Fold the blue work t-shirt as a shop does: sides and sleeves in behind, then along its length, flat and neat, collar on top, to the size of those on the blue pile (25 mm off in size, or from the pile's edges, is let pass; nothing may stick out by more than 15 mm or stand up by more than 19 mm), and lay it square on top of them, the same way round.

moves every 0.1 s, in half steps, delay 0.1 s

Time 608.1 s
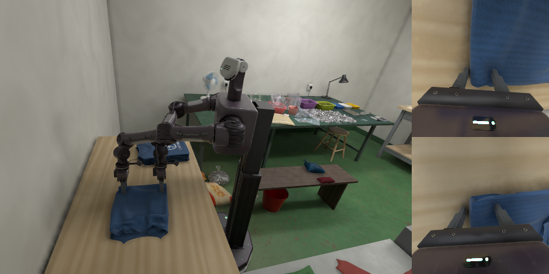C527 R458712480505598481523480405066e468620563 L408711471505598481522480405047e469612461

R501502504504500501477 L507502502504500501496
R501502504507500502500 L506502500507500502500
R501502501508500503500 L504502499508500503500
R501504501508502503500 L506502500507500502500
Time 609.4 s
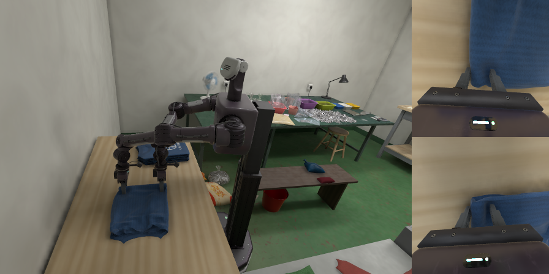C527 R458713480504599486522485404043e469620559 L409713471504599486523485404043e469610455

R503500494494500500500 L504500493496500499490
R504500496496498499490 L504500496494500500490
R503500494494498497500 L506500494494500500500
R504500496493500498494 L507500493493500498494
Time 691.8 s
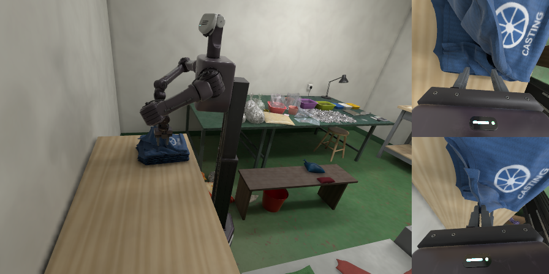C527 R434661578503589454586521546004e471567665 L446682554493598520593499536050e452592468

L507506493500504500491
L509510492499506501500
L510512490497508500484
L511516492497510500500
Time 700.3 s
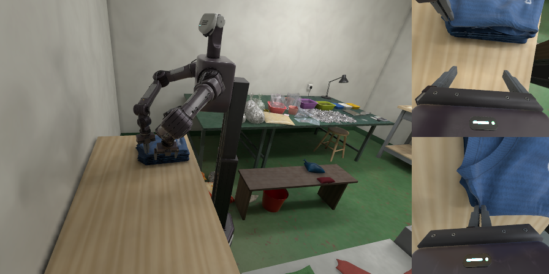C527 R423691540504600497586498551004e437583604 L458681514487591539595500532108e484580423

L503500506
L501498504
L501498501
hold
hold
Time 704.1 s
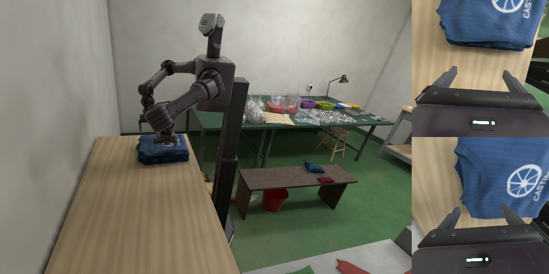C527 R421668571503600491593501537096e446569642 L454673528492597524595500532108e462582441

R510488582500504500500 L489478538487500496500
R511490581501504499504 L491478537489500497500
R510492577501504499500 L492480532489500497500
R510494568499504499503 L492482527489500497500
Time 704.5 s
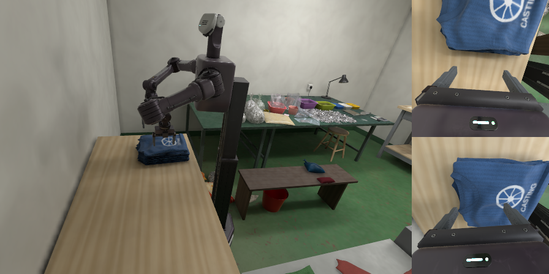C527 R423666589503600491594500534107e457566654 L451669536495599516595500532108e452582455

R506496552499504499500 L495484521492500497500e474484548
R505498537 L498488516e481480532
R504498518 L500494506497500500500
L501498499
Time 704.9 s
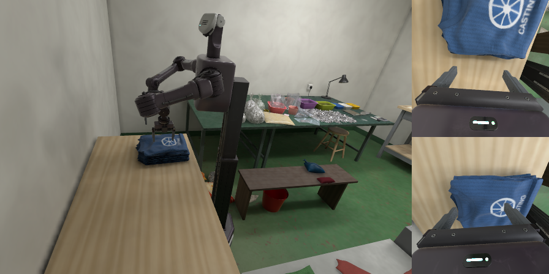C527 R424666600503599490595500532110e463565660 L450666541497599510595500532108e448579463

hold
hold
hold
hold
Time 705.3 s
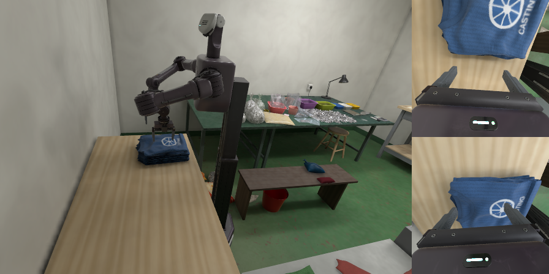C527 R424666600503599490595500532110e463565660 L450666541497599510595500532108e448579463

R503498497 L503500497
R501498496 L501500496
hold
hold
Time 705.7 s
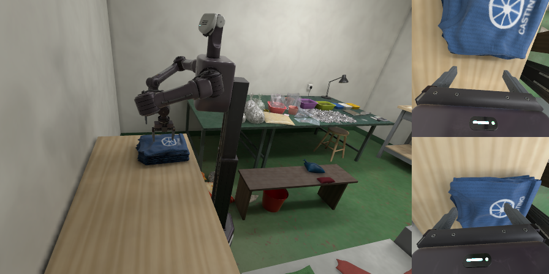C527 R424666600503599490595500532110e463565659 L450666541497599510595500532108e448579463

hold
hold
B500500497
B501500486
B502501471
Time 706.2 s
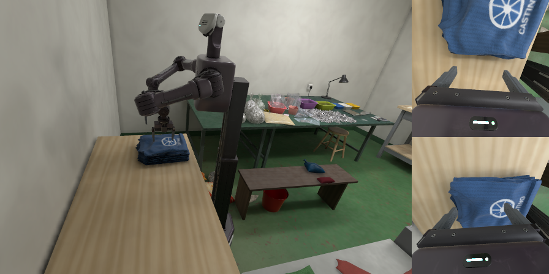C527 R424666601503599490595500531110e464565660 L450666541497599510595500531108e446579464

B503501456
B503501445
B504500437
B504501431
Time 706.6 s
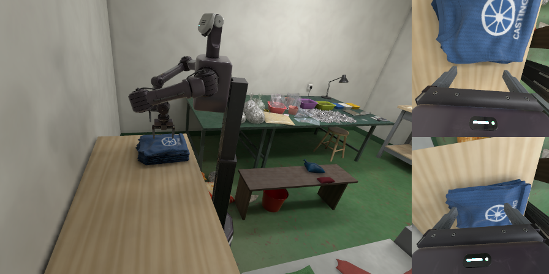C527 R432666615502599490599500517110e482565669 L449666552498599510598500517108e433579478

B504501429
B504501431
B504501437
B503501445
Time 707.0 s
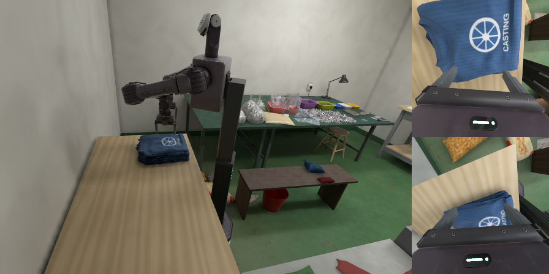C527 R447666633500599489600500496110e507565675 L450666568500599510600500496108e420579499

B503501456
B502500469
B501500484
hold
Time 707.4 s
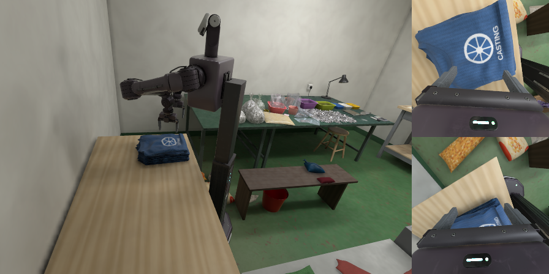C527 R457666642498599489599500484110e520565676 L453666577502599510599500484108e415579510

hold
hold
hold
hold
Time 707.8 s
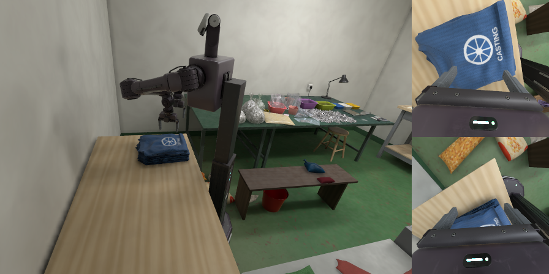C527 R457666642498599490599500484110e520565676 L453666577502599510599500484108e415579509

hold
R501504499 L501504499
R501516496e494520500 L501518496e500518500
R501532496e496538499 L501534496e499536499
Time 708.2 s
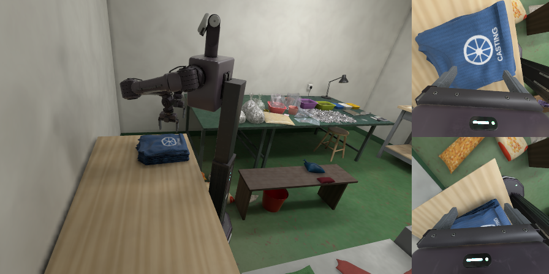C527 R457667642498599490599500484110e519566676 L453667578502599510599500484108e415580510

R501546496e494546500 L500546497e501546499
R500546497e493542498 L499546499e501544499
R501544499e493542498 L500544497e500542500
R501542499e496544499 L503542497e500542500
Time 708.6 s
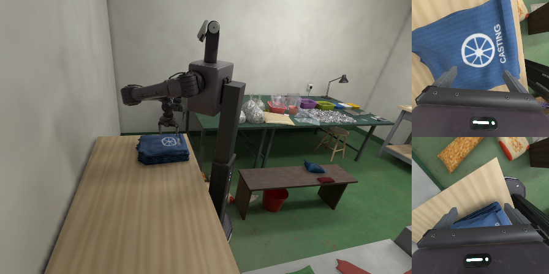C527 R457677642498599490599500484110e519576676 L452677577502599510599500484108e415590509

R503538497e497542500 L503538497e500540500
R503528497e499536501 L503528497e497534500
R500512497e499524501 L501514496e497520500
L500502497e500506503
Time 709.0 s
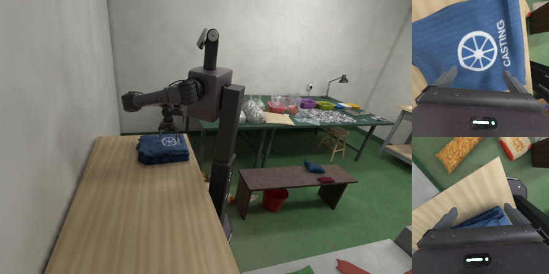C527 R458685642498599490599500484110e520583676 L453685577502599510599500484108e415598509

hold
hold
hold
R492496497500498500497 L490496501500498500500
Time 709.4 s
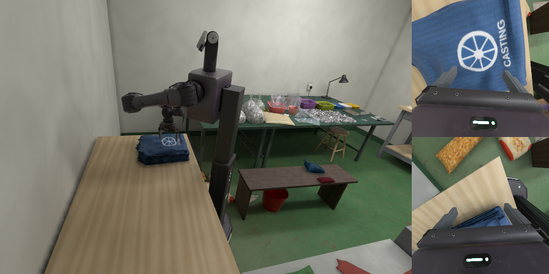C527 R457684642498599490599500484110e519583676 L453684577502599510599500484108e415597509

R482494498500496500492 L479494507500496500493e494480503
R469490497497494500500 L466492511499494499500
R459488498497492500486 L456490512497492497485e496474507
R452486496499490499500 L449490516496490499500e496478507
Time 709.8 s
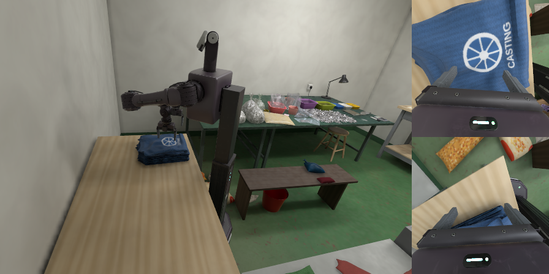C527 R452683642499599488599500487098e514583675 L447683579502600509599499487105e414593510

R449484493499488499493 L443490519497490500487e498484510
R448484489497488500500 L443492519497490500500e500490511
R448486489497488500493 L443494519497490500492e500490511
R448490489497488500500 L444496520499490499500e501492516
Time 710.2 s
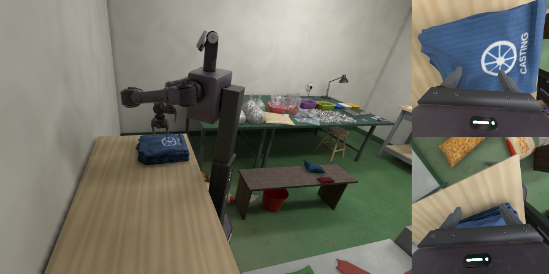C527 R441680641501599486600499496083e503582672 L434682584502600506600498495079e413590512

R448492489497488500495 L443496522499490499494
R448492486497488500500 L443498522496490499500
R448494483499490501494 L444500520496490499495
R449496482497490503500 L444504520499490499500
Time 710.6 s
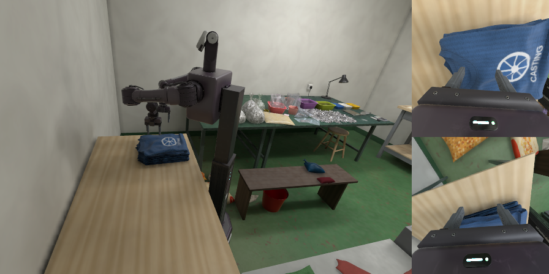C527 R429679639502599484600498505072e492582667 L422681589503600504600496503066e414589517

R451496481496490501495 L444508520499488499494
R450496476496490501500 L446512522497488500500
R450496476497490503496 L447514520497490500496
R454496478497490503500 L452514519499490499500
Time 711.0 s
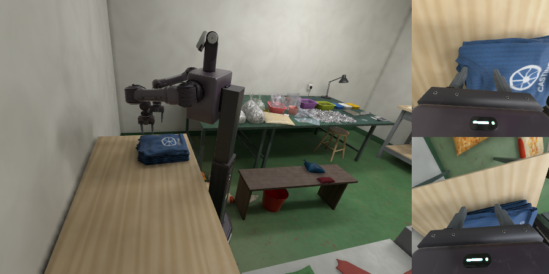C527 R417678635503598481599500513062e482583660 L409684594504600502599495511056e417590525

R461496479499492501500 L456514518499492499500
R471498481499494501500 L467512512497494500500
R479498487499496501500 L479508510499496501500
R492498491 L490504504
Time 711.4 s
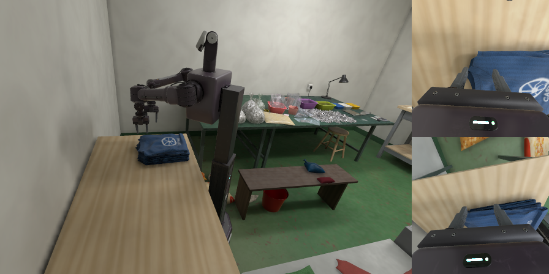C527 R409678631503598480598501519062e476583653 L400687598505600501598494517056e421591533

R500498494501498501497 L500500497501498501497
R503498497 L503498494
R501498499500500500500 L501498496500500500500
hold
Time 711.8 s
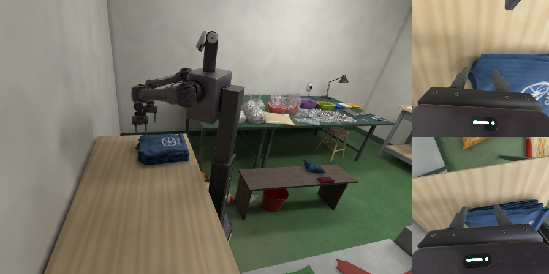C527 R408678630503598480598501520062e475583653 L399687599505600501598495518056e421591533

hold
R504498499
L504498496
hold
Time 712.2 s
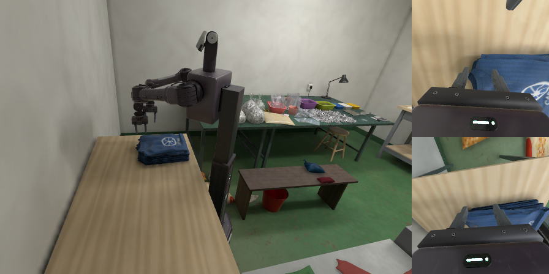C527 R408678630503598480598501520059e475583653 L399688599505600501598495518053e421591533

hold
hold
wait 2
L503498494
hold
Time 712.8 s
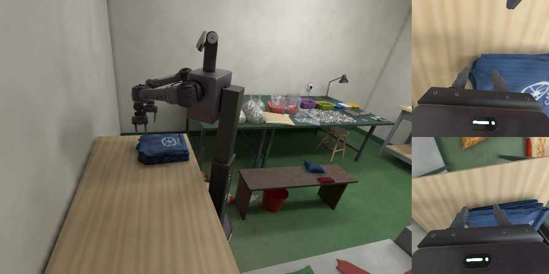C527 R408678630503598480598501520059e475583653 L399687598505600501598495518053e421591533

hold
hold
L503500497
L503506497
L501512496
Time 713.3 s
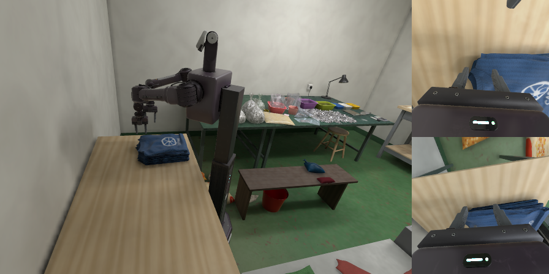C527 R408678630503598480598501520059e475583653 L399688598505600501598495518053e421592533

L500514497
L500516497
L499518496501500501500
L500520497
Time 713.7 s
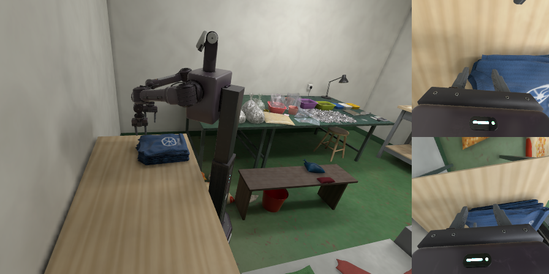C527 R408678630503598480598501520059e475583653 L398692598505600501598495518053e422594534

L499518496500500503500
L500516497
L500516497
L501512496
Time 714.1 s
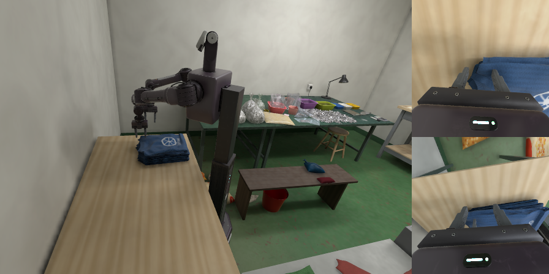C527 R408678630503598480598501520059e475583653 L398696599504600501598496518053e424596536

L501508496
L501504496
hold
hold
L501500496499500501492
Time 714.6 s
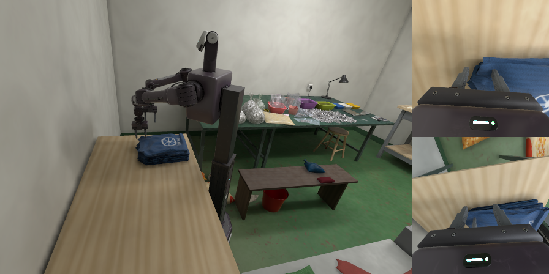C527 R408678630503598480598501520059e475583653 L398697598504600501598496518053e424597537

L504500496
L507500496501500501486
L509500497
L509500497500500500487
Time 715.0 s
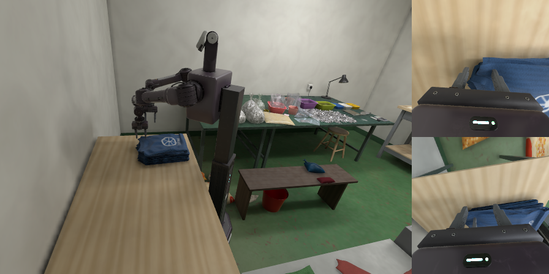C527 R408678630503598480598501520059e475583653 L399697599504600501598496518040e424597536

L507502496
L507502496499500501494
L509500497
L507500496500500503493
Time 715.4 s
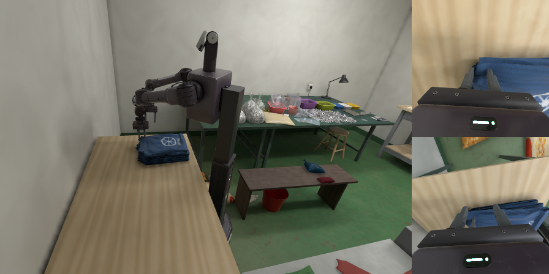C527 R408678630503598480598501520059e475583653 L400697599504600501598496518028e424597536

L509500497
L509500497500500500494
L510502496
L510502496500500500494
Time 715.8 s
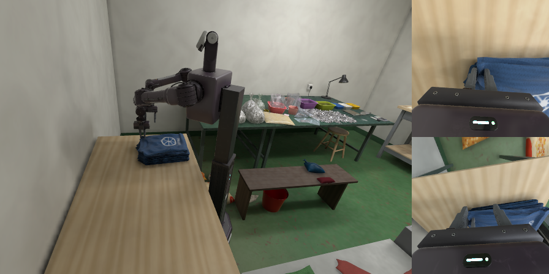C527 R408678630503598480598501520059e475583653 L401697599504600501598496518016e424597536

L511500497
L509500497500500500494
L509500497500500500494
L509500497
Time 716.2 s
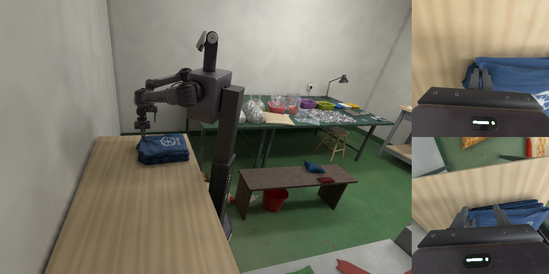C527 R408678630503598480598501520059e475583653 L402697600504600501598496517004e424597535

L507500496
hold
hold
Le504494507
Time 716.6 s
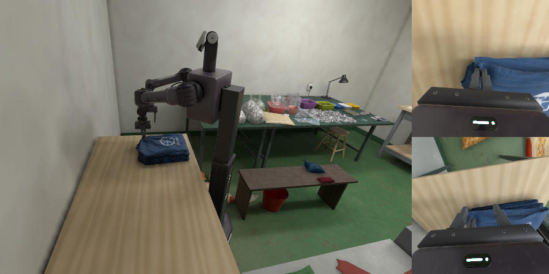C527 R408678630503598480598501520059e475583653 L403697600503600501598496518004e423597535

L506494494501500501500
L506484494503500503500
L507476493506500503500
L507470493507500504500
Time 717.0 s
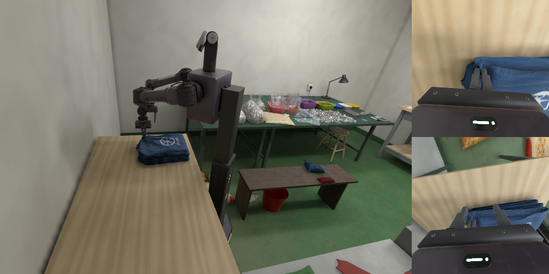C527 R408678631503598479598501520059e475583653 L404694599502600503598498518003e421594532

L507468490508500506500
L510466490508500506500
L510468490507500504500
L510470490506500506500
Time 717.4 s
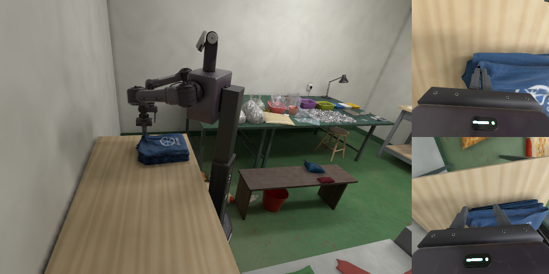C527 R408678630503598480598501520059e475583653 L405687598498600509598501518003e416591523

L509476492504500504500
L507484493506500503500
L506490494
hold
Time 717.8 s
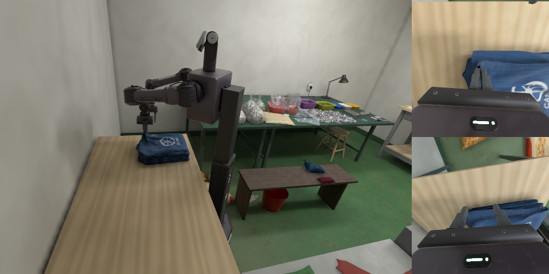C527 R408678630503598480598501520059e475583653 L407684597495599512598503518003e415590518

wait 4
L501500499
hold
hold
hold
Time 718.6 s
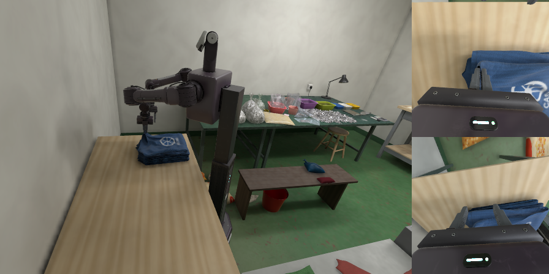C527 R408678630503598480598501520059e475583653 L407684597495599512598503518003e415590519

L503496497
L503494497
L504488496503500503500
L507484493504500504500
L510480490504500504500
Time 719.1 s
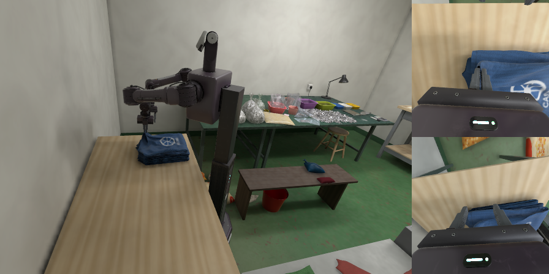C527 R408678630503598480598501520059e475583653 L407682596493599513598504518003e414589517

L512476489506500503500
R503500492 L513474488507500504500
R505504485501500501496 L514472486507500507500
R505506476503500500500 L519470485508500506500
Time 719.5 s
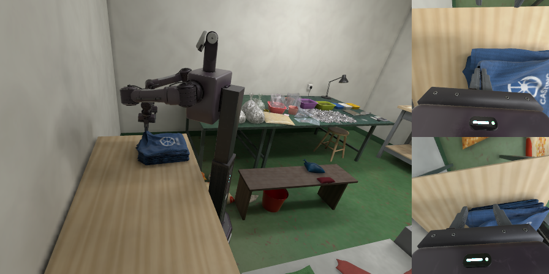C527 R408679629503598480598501520059e475584653 L410677594490598518598507518003e413588510

R505508473503502500493 L522470482508500506500
R505510468503500500500 L522470479510500507500
R506510463503500500500 L524470479510500507500
R506510463504500501496 L526472478510500507500e498490466
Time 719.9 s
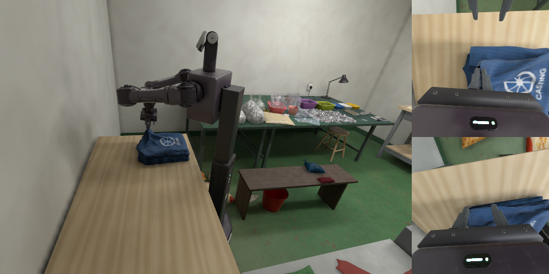C527 R408681623503598482598501519052e474585651 L414670590485596525598511519003e412586502

R506510463504502501492 L529474478510500507500e499486470
R505510465503502500500 L530478477510500507500e501494469
R505510465503500500496 L529480475508500509500e501500469
R505512465506500500500 L526484478507500507500e500500475
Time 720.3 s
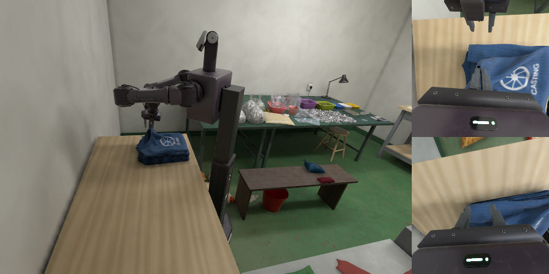C527 R409683615502599485598501519040e473587649 L420665585479592532597515520003e412584495

R506512466506500500496 L524486479508500506500e502498473
R506510466 L524488482507500504500
R506508466503502500500 L523490483507500504500
R505510468504502501500 L520494486504500504500
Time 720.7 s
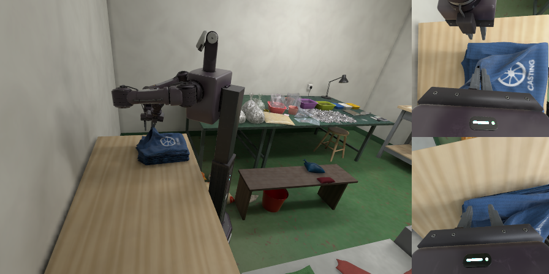C527 R410686607502599488598500518036e470589645 L425663581475590537596518521003e412584490

R505510470503500500496 L514496489503500503500
R505506479 L510496493
R505504485501500501500 L507498496501500501500
L506498497
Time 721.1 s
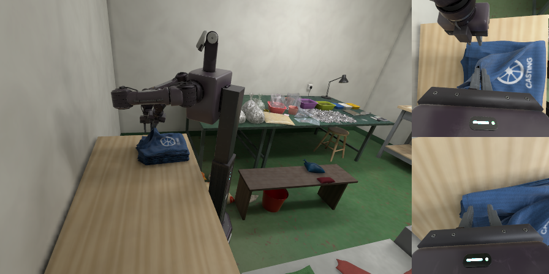C527 R410688602502599490598500518032e469590643 L427662579474588539596519521003e412584488

hold
hold
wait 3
L501498501
R504498501
